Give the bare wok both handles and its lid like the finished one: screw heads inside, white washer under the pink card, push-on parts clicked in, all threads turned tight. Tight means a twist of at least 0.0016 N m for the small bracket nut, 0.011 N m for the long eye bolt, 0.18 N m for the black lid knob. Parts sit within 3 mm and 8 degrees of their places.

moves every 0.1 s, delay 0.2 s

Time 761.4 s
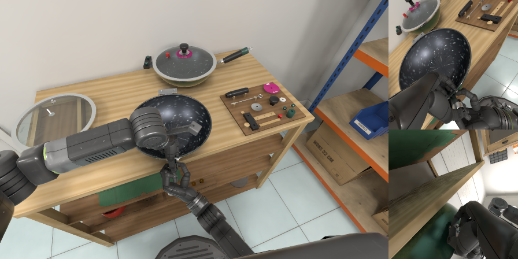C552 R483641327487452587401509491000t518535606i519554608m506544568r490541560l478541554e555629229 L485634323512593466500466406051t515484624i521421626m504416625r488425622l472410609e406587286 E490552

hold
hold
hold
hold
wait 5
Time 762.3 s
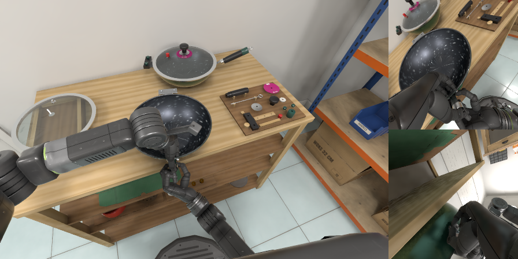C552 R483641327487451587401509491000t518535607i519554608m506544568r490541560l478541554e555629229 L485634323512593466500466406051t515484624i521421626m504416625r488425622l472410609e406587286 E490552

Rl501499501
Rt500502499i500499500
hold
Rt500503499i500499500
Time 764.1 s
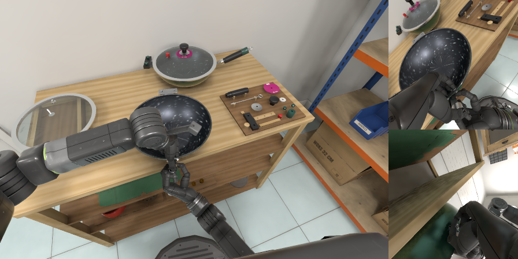C552 R483641327487452587401509491000t517537606i519550607m506544568r490541560l479540555e555629229 L485634323512593466500466406049t515483624i521422625m504417625r488425622l472410609e406587286 E490552

Ri500498499
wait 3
Lm500504499
hold
Rt500501499i500501500m500500501r500500501l500500501
Rt500498500i499506501m500500502r500499503l500500502 Lm501503500
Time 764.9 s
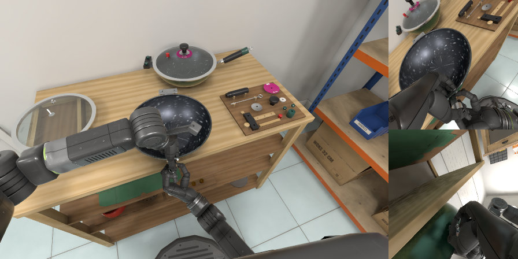C552 R483641327487452587401509491000t517538606i519550607m507544568r490541560l479540555e555629229 L485634323512593466500466406049t515483624i521422625m504417625r488425622l472410609e406587286 E490552

Rt500496500i499510501r500499505l501499503
Rm500500502r500499505l501499503
Rm500500502r500500502l500500502 Lt500492499
Rm500500502r500500501
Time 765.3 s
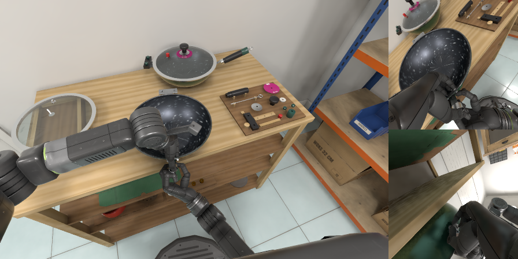C552 R482641327487451586401509490001t517535606i519558608m507544570r490540564l479539558e555629229 L485634323512593466500466406049t515483624i521422625m504417625r488425622l472410609e406587286 E490552

R501499501502499502500m500500503l500500501
R501499501505498504500
R501499502506498504500
R500499502506498504500
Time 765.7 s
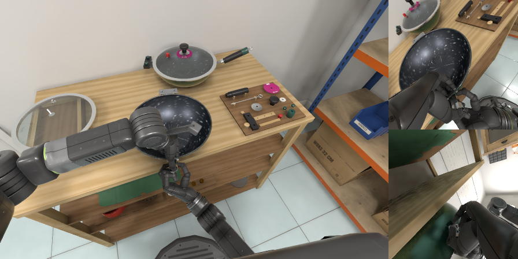C552 R483641327487450585401508490003t517534606i518560608m507543573r490540566l479539559e555629229 L485634323512593466500466406049t515483624i521422625m504417625r488425622l472410609e406587286 E490552

R500499502506498504500
R500498502506498504500
R501498502504498503500
R501499501 Lm500503499
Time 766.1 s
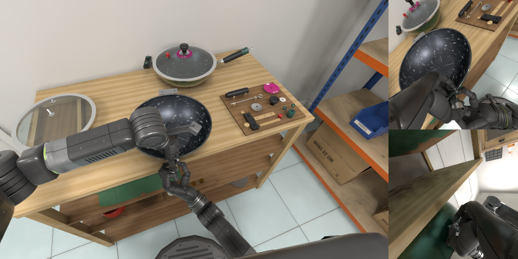C552 R483641327488440579401502487003t517534606i518560608m507543574r490540566l479539560e553630235 L485634323512593466500466406049t515483624i521422625m504417625r488425622l472410609e406587286 E490552

hold
hold
hold
hold
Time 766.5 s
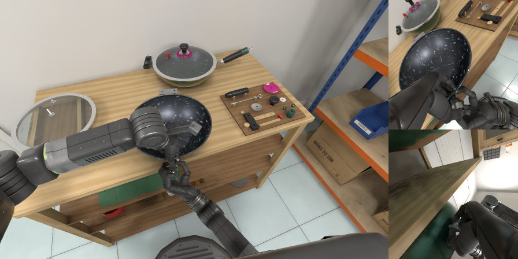C552 R483640327488439578401501486003t517534606i518560608m507543574r490540566l479539560e553630236 L485634323512593466500466406049t515483624i521422625m504417625r488425622l472410609e406587286 E490552

hold
Rt500505500i500495500
hold
Ri500495500
Rt500497500i501495500
Rt500499499i500498498l500500499
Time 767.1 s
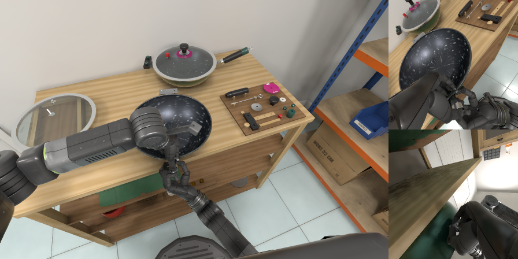C552 R483640327488439578401501486000t517537606i518557608m507543574r490540566l479539560e553630236 L485634323512593466500466406049t515483624i521422625m504417625r488425622l472410609e406587286 E490552

Rm500500498r500500497l500501498
Rt500504499i500498499m500500497l501500497
Ri500498500m500500497r500500497l501500497 Lm500503500
Rm500500497r500501498l500501498
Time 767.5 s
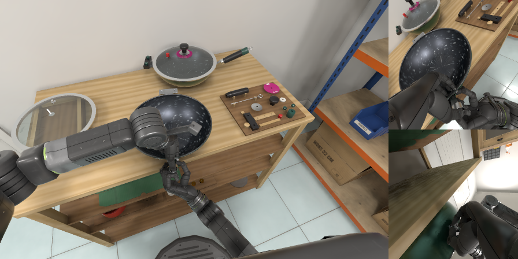C552 R483640327488439578401501486000t517535606i519555607m507543573r490540565l478539559e553630236 L485634323512593466500466406049t515483624i521422625m504417625r488425622l472410609e406587286 E490552

Rt501502499r500501498
Rm500500498l500501499
hold
hold
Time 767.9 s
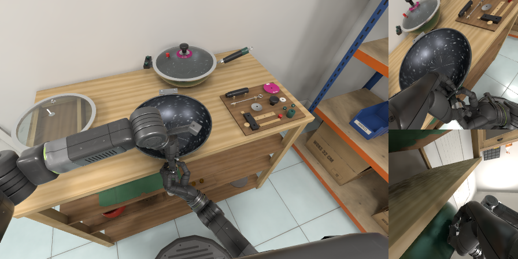C552 R483641327488439578401501486000t517536606i519555608m507544569r490541562l478540556e553630236 L485634323512593466500466406049t515483624i521422625m504417625r488425622l472410609e406587286 E490552

hold
hold
hold
Lr500501500
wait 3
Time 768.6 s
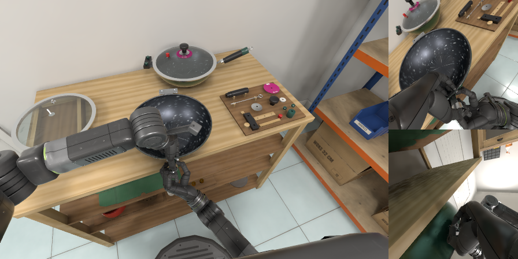C552 R483641327488439578401501486000t518536606i519555608m507544568r490541561l479541555e553630236 L485634323512593466500466406048t515483624i521422625m504417625r488425622l472410609e406587286 E490552

Rt500501499i500500499m500500501r500500501l500500501
Rt500498500i500504500m500500502r500500502l500500502
Rt500497500i501505500m500500503r500500503
Rt497498500i504503500m500500503r500500503l500500502
Rt493500500i507499500m500500503l500500502
Rt491502500i508497500r500500502
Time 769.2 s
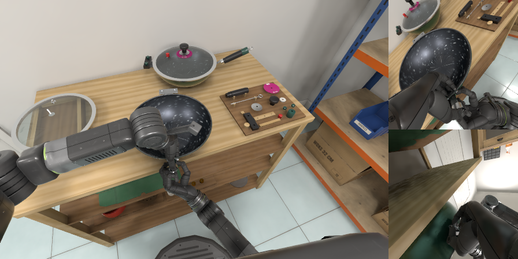C552 R483640327488439578401501486002t518534606i519559608m507543571r490541564l478540557e553630236 L485634323512593466500466406048t515483624i521422625m504417625r488425622l472410609e406587286 E490552

Rt493503500i504496500m500501502l501500502
Rt498503500i501496500r500500502
Rt502504499i497495499
Rt504505499i496494499m500500501
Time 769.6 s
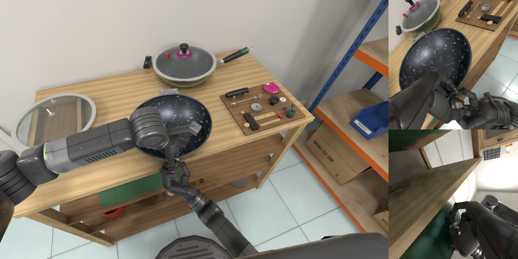C552 R483640327488439578401501486000t509536606i527556608m507544574r490541566l478540559e553630236 L485634323512593466500466406048t515483624i521422625m504417625r488425622l472410609e406587286 E490552

Rt504504500i497496499
Rt504503500
Rt504502499i498499499m500500501l500500501
Rt504501499r500500501
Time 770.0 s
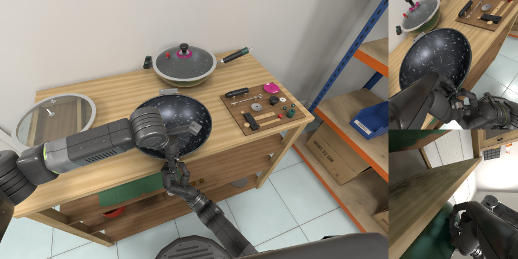C552 R483640327488439578401501486000t510539606i524552608m507544575r490541567l479540560e553630236 L485634323512593466500466406048t515483624i521422625m504417625r488425622l472410609e406587286 E490552

Rt505501499i497499499
Ri497499498
Rt505502498i497498498
Rt505503498 Lr500501499
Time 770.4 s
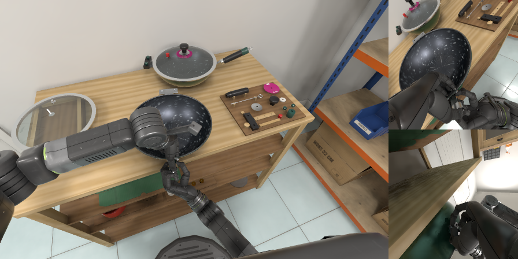C552 R483640327488439578401501486000t513538606i523553609m507544576r490541568l479540561e553630236 L485634323512593466500466406048t515483624i521422625m504417625r488425622l472410609e406587286 E490552

hold
Rt502499500i499501500 Lm500503500
Rt502498500i499504500 Lr500501500
Rt501497500i499505500
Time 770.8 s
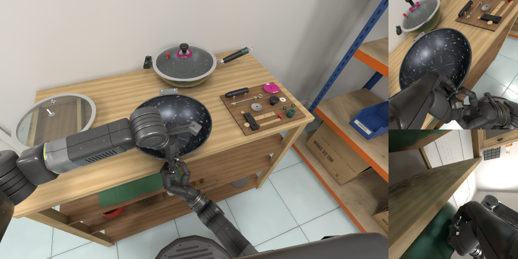C552 R483640327488439578401501486000t518536606i519554609m507544576r490541568l479540561e553630236 L485634323512593466500466406048t515483624i521422625m504417625r488425621l472410609e406587286 E490552

Rt498498500i501504500
Rt494499500i506501500
Rt490501500i508497500
Rt491502500i507496500
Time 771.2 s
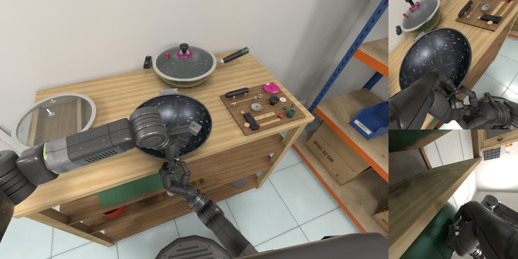C552 R483640327488439578401501486003t519534606i519559609m507544576r490541568l479540561e553630236 L485634323512593466500466406048t515483624i521422625m504417625r488425621l472410609e406587286 E490552

Rt496503500i503496499
Rt501505500i499495499
Rt504506499i497494498
Rt504504499i496495499
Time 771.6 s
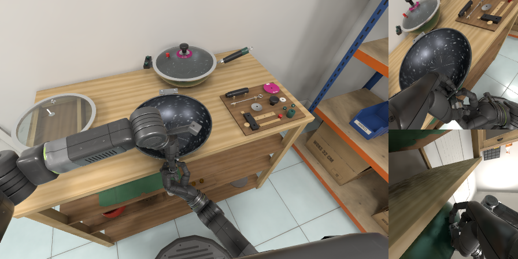C552 R483640327488439578401501486000t508536606i527556608m507544576r490541568l479540561e553630236 L485634323512593466500466406048t515483624i521422625m504417625r488425621l472410609e406587286 E490552

hold
Rt504502499i498498499
Rt504501499i498499499
Rt504501499i497499499
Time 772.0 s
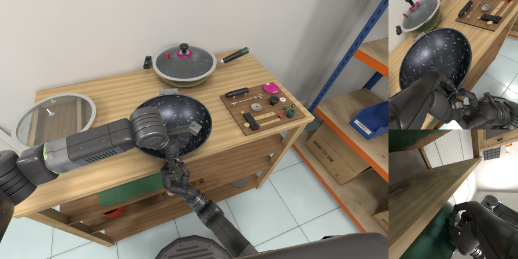C552 R483640327488439578401501486000t511539606i524552608m507544576r490541568l479540561e553630236 L485634323512593466500466406048t515483624i521422625m504417625r488425621l472410609e406587286 E490552

Rt505502499 Lt499493499
Rt505502498i497498498
Rt505503498i498498498
hold
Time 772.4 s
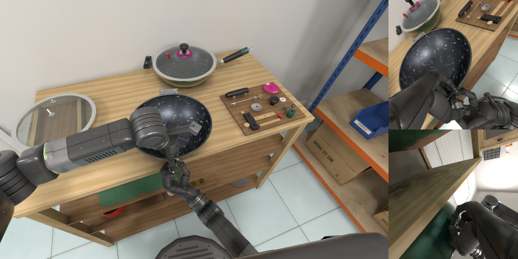C552 R483640327488439578401501486000t514537607i521554609m507544576r490541568l479540561e553630236 L485634323512593466500466406048t515483624i521422625m504417625r488425621l472410609e406587286 E490552

Rt502500500i499501500
Rt502498500i499503500
Rt502497500i499505500
Rt500497500i501504500
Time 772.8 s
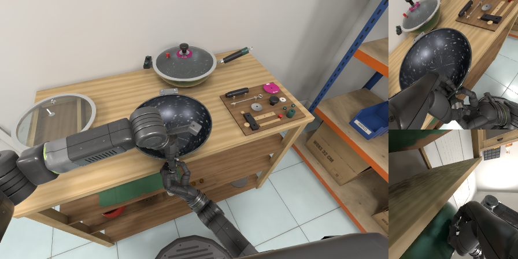C552 R483641327488439578401501486000t517536606i519555609m507544576r490541568l479540561e553630236 L485634323512593466500466406049t515483624i521422625m504417625r488425621l472410609e406587286 E490552

Rt495499500i504502500
Rt491500500i507498499
Rt491502500i508496499
Rt494503500i504496500
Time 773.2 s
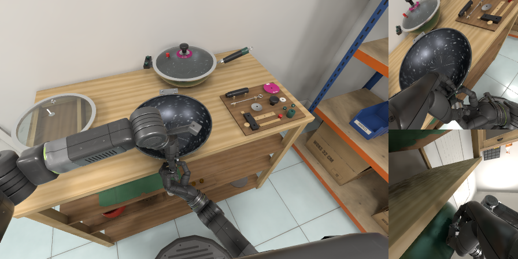C552 R483640327488439578401501486004t517534606i520560609m507544576r490541568l479540561e553630236 L485634323512593466500466406049t515483624i521422625m504417625r488425621l472410609e406587286 E490552

Rt499504500i501496500
Rt503505499i498495499
Rt504505499i496494498 Lt500492500
Rt504503500i497496499
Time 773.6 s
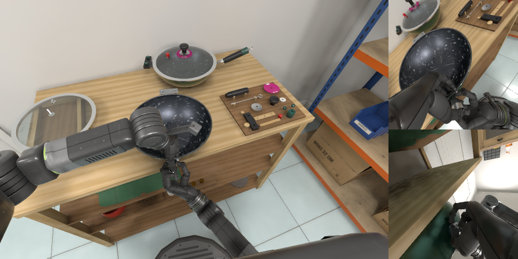C552 R483640327488439578401501486000t509537606i527555608m507544576r490541568l479540561e553630236 L485634323512593466500466406049t515483624i521422625m504417625r488425621l472410609e406587286 E490552

Ri498498500 Lt500492499
Rt504502499i498499499
Ri497499499
Rt504501498
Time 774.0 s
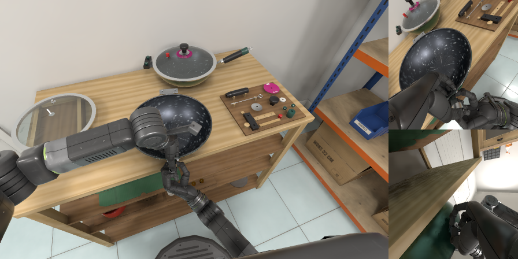C552 R483640327488439578401501486000t512539606i524552608m507544576r490541568l479540561e553630236 L485634323512593466500466406048t515483624i521422625m504417625r488425621l472410609e406587286 E490552

Rt505502498i497498498
Rt505502498i497498498 Lm499503499
Rt505503498
hold
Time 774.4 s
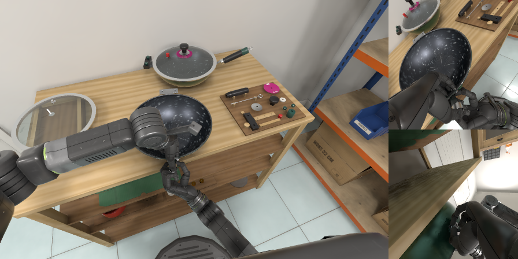C552 R483640327488439578401501486000t514537606i521554609m507544576r490541568l479540561e553630236 L485634323512593466500466406048t515483624i521422625m504417625r488425621l472410609e406587286 E490552

Rt502499500i500502500
Rt502498500i500505500 Lm501503500
Rt501497500
Rt497498500i502503500
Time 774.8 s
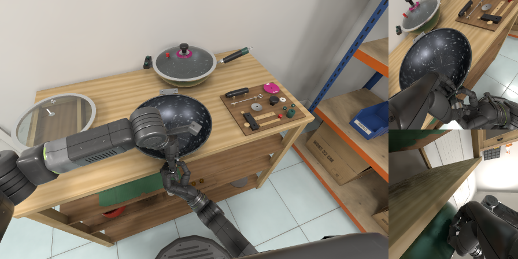C552 R483640327488439578401501486000t518536606i519555608m507544576r490541568l479540561e553630236 L485634323512593466500466406049t515483624i521422625m503417625r488425621l472410609e406587286 E490552

Rt493500500i506500500
Rt490501500i508497500
Rt491502500
Rt497503500i502496500
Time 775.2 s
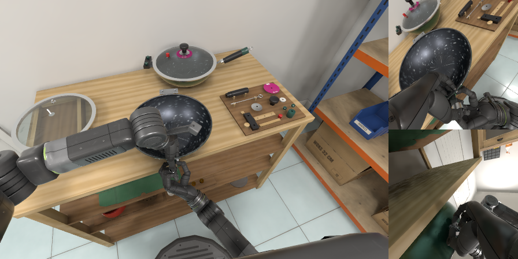C552 R483640327488439578401501486003t516534606i521559609m507544576r490541568l479540561e553630236 L485634323512593466500466406049t515483624i521422625m504417625r488425621l472410609e406587286 E490552

Rt502505500i499495499
Rt505506499i497494498
hold
Rt503502499i497498499
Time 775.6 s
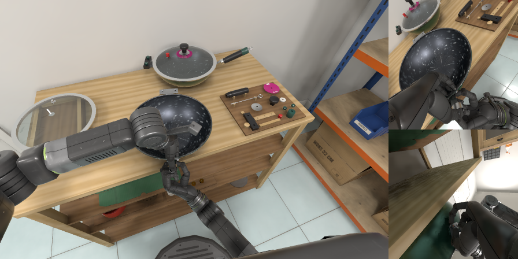C552 R483640327488439578401501486000t509537606i527554608m507544576r490541568l479540561e553630236 L485634323512593466500466406049t515483624i521422625m504417625r488425621l472410609e406587286 E490552

Rt503502499
Rt504501499
Rt504501499i497499499
Rt505502499
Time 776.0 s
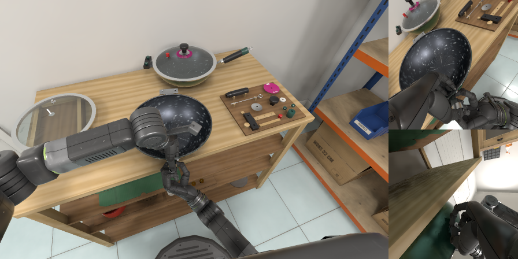C552 R483640327488439578401501486000t512539606i524553608m507544576r490541568l479540561e553630236 L485634323512593466500466406049t515483624i521422625m504417625r488425621l472410609e406587286 E490552

Rt505502499i497498499 Lt501492500
Rt505503498
hold
Rt502499499i499501499 Lt500492499
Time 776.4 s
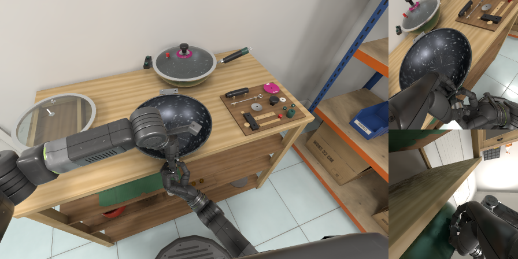C552 R483641327488439578401501486000t515537606i521554609m507544576r490541568l479540561e553630236 L485634323512593466500466406048t515483624i521422625m504417625r488425621l472410609e406587286 E490552

Rt502498499i499503499
Rt501497500i499505500
Rt499498500i501504500
Rt494499500i504502500
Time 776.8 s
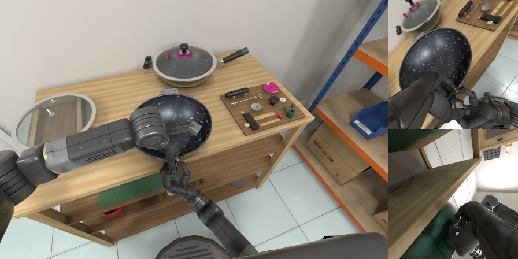C552 R483641327488439578401501486000t519536606i519556608m507544576r490541568l479540561e553630236 L485634323512593466500466406048t515483624i521422625m504417625r488425621l472410609e406587286 E490552

Rt491501500i508498499
Rt490502500i507496500
Rt495503500i504496500
Rt500504500i500495500
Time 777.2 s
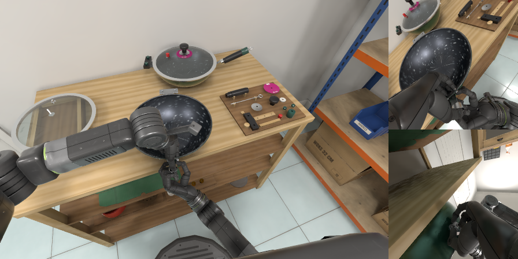C552 R483640327488439578401501486003t513534606i523559608m507544576r490541568l479540561e553630236 L485634323512593466500466406048t515483624i521422625m504417625r488425621l472410609e406587286 E490552

Rt504505500i497495499
Rt504505500i496495499
Rt503503500
Rt503502499i498498499
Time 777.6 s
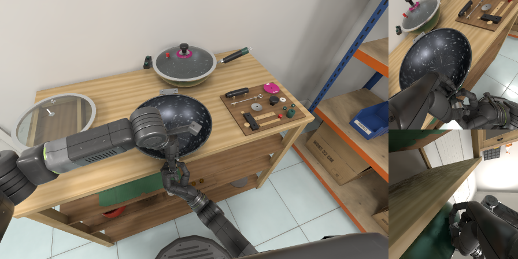C552 R483640327488439578401501486000t510538606i526553608m507544576r490541568l479540561e553630236 L485634323512593466500466406048t515483624i521422625m504417625r488425621l472410609e406587286 E490552

Rt504501499
Rt505501498i498499498
Rt505501498i497499498
Rt505502498i497499498
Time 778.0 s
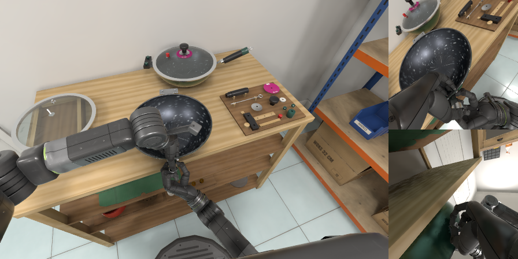C552 R483640327488439578401501486000t512539607i524552609m507544576r490541568l479540561e553630236 L485634323512593466500466406048t515483624i521422625m504417625r488425621l472410609e406587286 E490552

Rt505502499i497498499
hold
R500499500t503503499
Rt502498500i500502499
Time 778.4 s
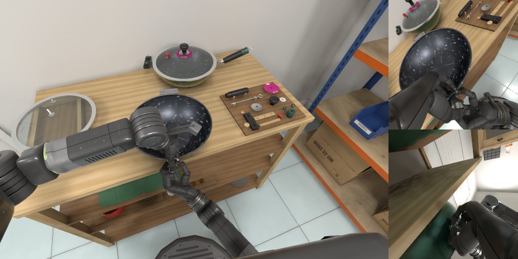C552 R483641327488439579401501486000t517537606i519555609m507544576r490541568l479540561e553630236 L485634323512593466500466406048t515483624i521422625m504417625r488425621l472410609e406587286 E490552

Rt502497499i499505499
Rt500497500
Rt496498500i503503500
Rt492500500i507499500
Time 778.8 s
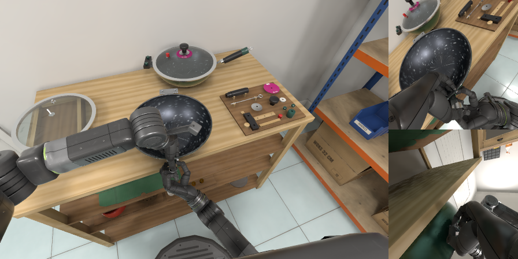C552 R483640327488439578401501486000t519535606i519557608m507544576r490541568l479540561e553630236 L485634323512593466500466406048t515483624i521422625m504417625r488425621l472410609e406587286 E490552

Rt491502500i509497500
Rt493503500i505496500
Rt498504500i501496500
Rt502505499i498495499
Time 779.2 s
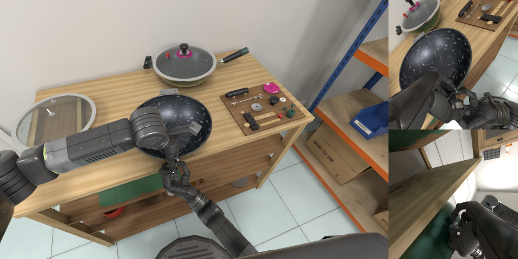C552 R483640327488439578401501486002t512534606i525558608m507544576r490541568l479540561e553630236 L485634323512593466500466406048t515483624i521422625m504417625r488425621l472410609e406587286 E490552

Rt504506499i496494499
Rt504503500
hold
Rt504502499i498498499
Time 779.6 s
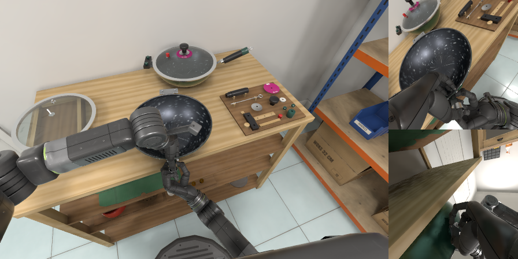C552 R483640327488439578401501486000t510539606i525552608m507544576r490541568l479540561e553630236 L485634323512593466500466406048t515483624i521422625m504417625r488425621l472410609e406587286 E490552

Rt504502498i498499498
Rt504502498i497499498
Rt505502498
Rt505502499i497498499
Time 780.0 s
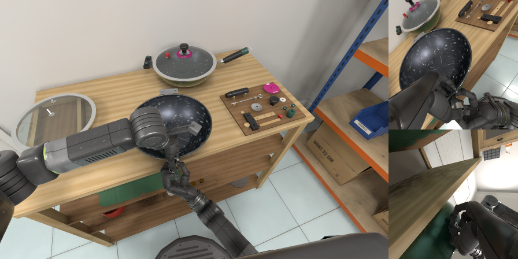C552 R483640327488439578401501486000t512538606i523553609m507544576r490541568l479540561e553630236 L485634323512593466500466406048t515483624i521422625m504417625r488425621l472410609e406587286 E490552

Rt505503499
Rt505503499
Rt502499500i499501499
Rt501498499i499504499
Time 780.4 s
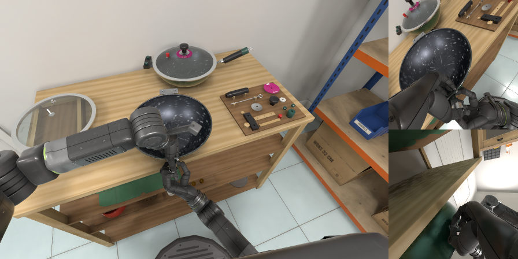C552 R483640327488439579401501486000t517537606i519554609m507544576r490541568l479540561e553630236 L485634323512593466500466406048t515483624i521422625m504417625r488425621l472410609e406587286 E490552

Rt501497499i499505499
Rt498498500i501504500
Rt494499500i505501500
Rt491501500i509498500 Lr500500501
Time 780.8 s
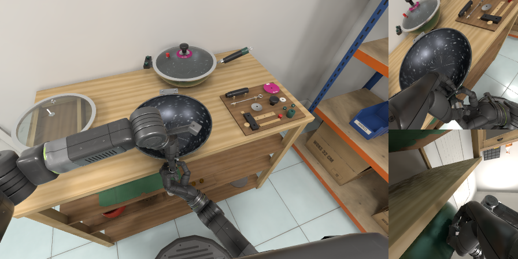C552 R483640327488439578401501486002t519535605i518558608m507544576r490541568l479540561e553630236 L485634323512593466500466406048t515483624i521422625m504417625r488425621l472410609e406587286 E490552

Rt491502500i507496500
Rt496503500i503496500
Rt501505500i499495499
Rt504506500i497494499
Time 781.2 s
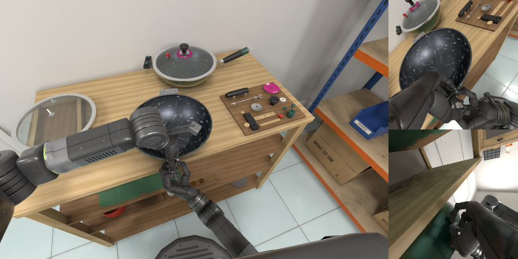C552 R483640327488439578401501486001t510535606i527557608m507544576r490541568l479540561e553630236 L485634323512593466500466406048t515483624i521422625m504417625r488425622l472410609e406587286 E490552

Rt505504500i497495499
hold
Ri497498499
Rt504502498 Lr500501499
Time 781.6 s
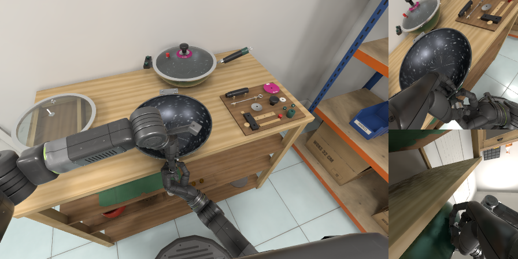C552 R483640327488439578401501486000t511539607i525552608m507544576r490541568l479540561e553630236 L485634323512593466500466406048t515483624i521422625m504417625r488424622l472410609e406586286 E490552

Rt504502498i497498498
Rt505502498i497498498
Ri497498498
Rt504503498i497498498
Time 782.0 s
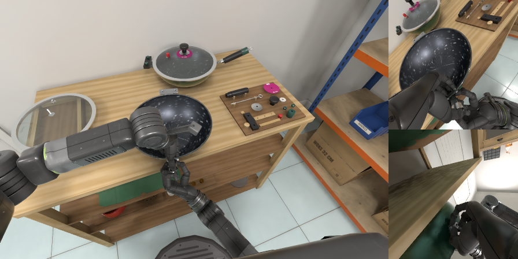C552 R483640327488439578401501486000t513537607i523553609m507544576r490541568l479540561e553630236 L485634323512593466500466406048t515483624i521422625m504417625r488425621l472410609e406586286 E490552

Rt504503498
Rt502500500i499500500
Rt502499499i500503500
Rt501498499i499505500
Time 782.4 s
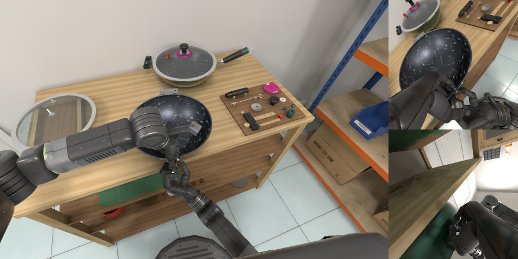C552 R483640327488439578401501486000t517536606i519555608m507544576r490541568l479540561e553630236 L485634323512593466500466406048t515483624i521422625m504417625r488425621l472410609e406587286 E490552

Rt499498499i500505500
Rt495498500i504502500
Rt492500500i508499500
Rt491502501i508496500
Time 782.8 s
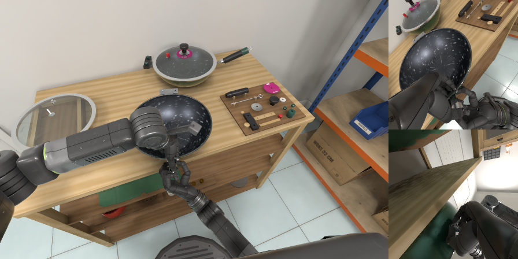C552 R483640327488439578401501486002t519534605i518559608m507544576r490541568l479540561e553630236 L485634323512593466500466406048t515483624i521422625m504417625r488425621l472410609e406587286 E490552

Rt494503500i504496500
Rt498504500i500495500
Rt502505499i497495499
Rt504505500i496494499
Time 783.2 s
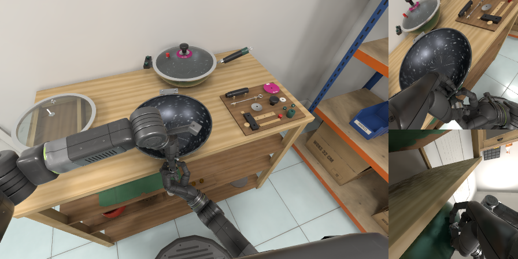C552 R483640327488439578401501486000t509536606i527556608m507544576r490541568l479540561e553630236 L485634323512593466500466406048t515483624i521422625m504417625r488425621l472410609e406587286 E490552

Rt504503500i497497499
hold
Rt504502498
Rt505502498i498498498
